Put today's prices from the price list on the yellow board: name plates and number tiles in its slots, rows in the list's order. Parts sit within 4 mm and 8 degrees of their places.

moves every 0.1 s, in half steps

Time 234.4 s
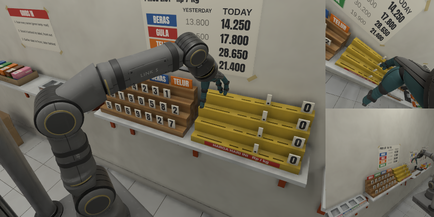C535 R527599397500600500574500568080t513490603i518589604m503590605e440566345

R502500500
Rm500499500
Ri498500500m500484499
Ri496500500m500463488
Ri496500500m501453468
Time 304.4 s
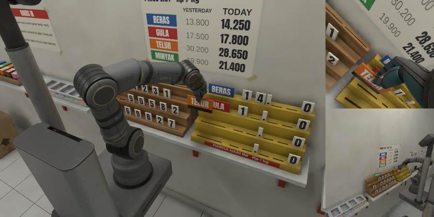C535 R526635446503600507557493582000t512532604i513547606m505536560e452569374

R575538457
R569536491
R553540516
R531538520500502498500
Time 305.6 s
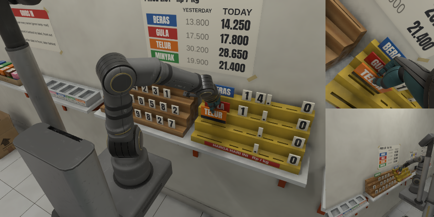C535 R538646445504600506557493582000t512532604i513547606m505536560e463567384

R502522500
R502528500
R502526500498500500500
R500522500
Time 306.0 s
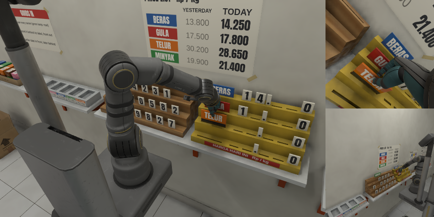C535 R538651445504600505557494582000t512532604i513547606m505536560e464567388

R500516502
hold
hold
hold
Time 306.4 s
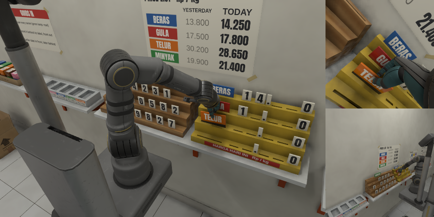C535 R538653445504600505557494582000t513532604i513547606m505536560e464567390

R502508500
R502514500
R502516500
R502512500
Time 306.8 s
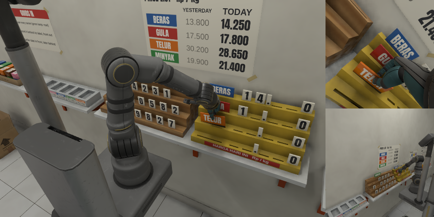C535 R538655445504600505557494582000t513532604i513547606m505536560e464567393

R502506500
hold
hold
hold
Rt501501500i500499500
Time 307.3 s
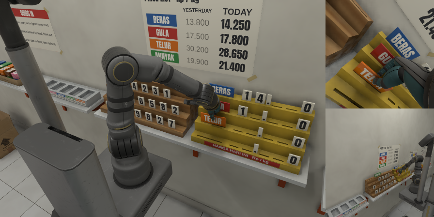C535 R538655445504600505557494582000t512532604i513547606m505536560e463567396

R500498502t499500500i500499500
Rt500499500i500501500
Rt500498500i500502500
Rt501497500i500503500
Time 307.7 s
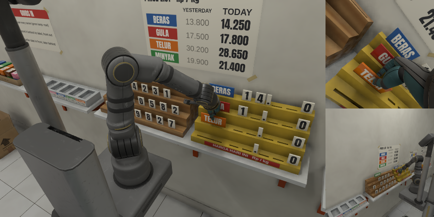C535 R538655445504600505557494582000t512531605i513548606m505536560e464567395

Rt500497500i499503500
Rt500496500i499504500m500500501
R500496498t500497500
R500486498m500500502
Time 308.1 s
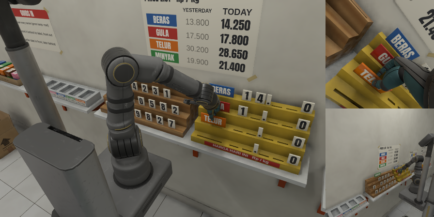C535 R538655445504600505557494582005t512527605i513552606m505536561e464567394

R500474498t501499500
R498462496
R493456491
R473454484
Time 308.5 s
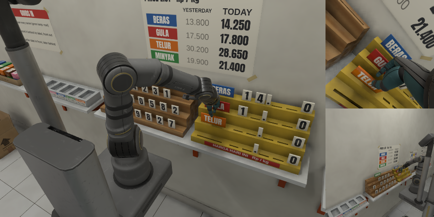C535 R537648444504600505557494582005t513526605i513553606m505536562e463567384

R451456485
R425462505
R410470534
R402476560
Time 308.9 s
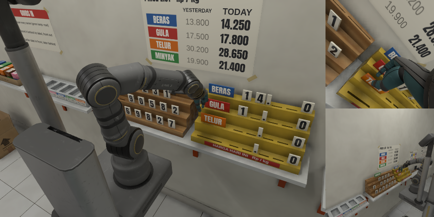C535 R525642444505600505558493582005t513526605i513553606m505536562e453569374

R401478572
R403478576500498502500
R404476580
R404476580
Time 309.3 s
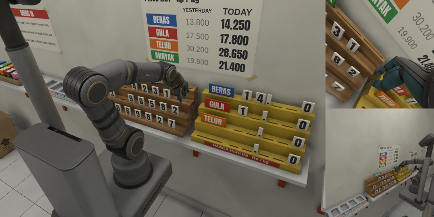C535 R505637460505600504557494582005t513526605i513553606m505536562e445569374

R404476580
R404474580
R404476580502498502500
R404476582
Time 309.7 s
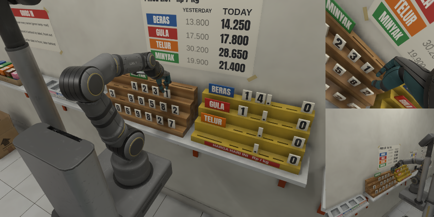C535 R487632474504600504557494582005t513526605i513553606m505536562e442569378

R404476580
R406478580
R408484580
R419498579
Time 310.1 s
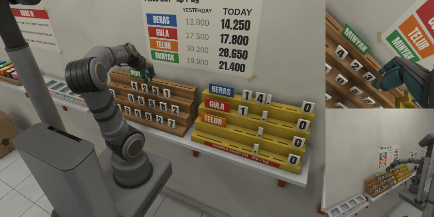C535 R469629489504600504557494582005t513526605i513553606m505536562e443568386

R433512576
R462524566
R490532553
R506532534
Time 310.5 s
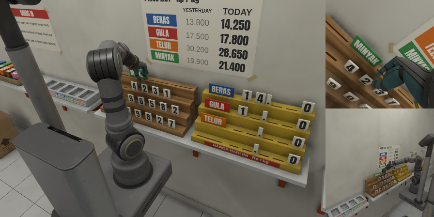C535 R462633500504600504557494582005t513526605i513553606m505536562e453567398

R507528518
R504520506
R502514500
hold
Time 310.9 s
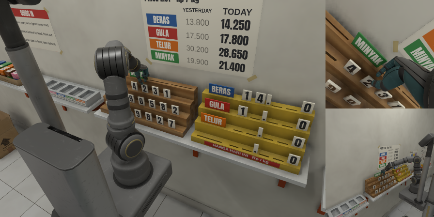C535 R463637502504600505557494582005t513526605i513553606m505536562e457567402

hold
hold
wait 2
R504516500t500506500i501493500
R504530500
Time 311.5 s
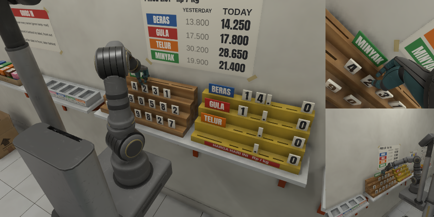C535 R463639502504600505557494582002t513528605i513550606m505536562e457567402

R502532500i501492500
R502522500t500505500i501493499
R500512500t500501499i500497499
R502508500t500503499i500497499m500500499
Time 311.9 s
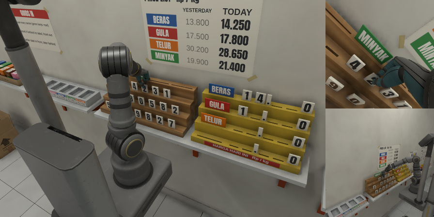C535 R463643502504600505557494582000t513531605i514545606m505536562e459567404

Rm500500498
R502502500
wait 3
R502498500
R502486500
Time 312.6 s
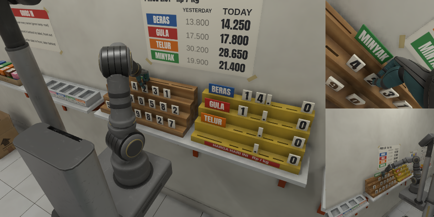C535 R463643502504600505557494582000t512530605i514544606m505536560e459567405

R502474500
R500460498
R499454492
R498452472
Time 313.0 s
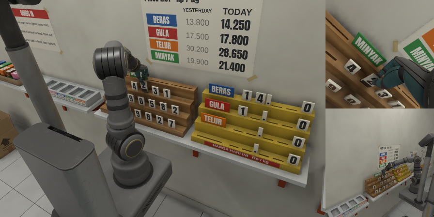C535 R463635501504600505556494582000t512530605i514544606m505536560e456567402

R505454450
R532464434
R563476424
R589490422
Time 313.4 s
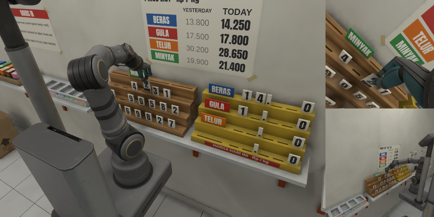C535 R470630489504600506556493582000t512530605i514544606m505536560e444567389

R600500420
R606506421
R606508421
R605508423
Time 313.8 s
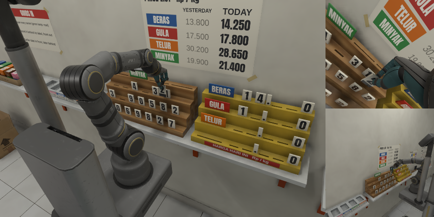C535 R489631474503600506556493582000t512530605i514544606m505536560e442569380

R605510423
R605510423
R606510421
R606510421500502500500
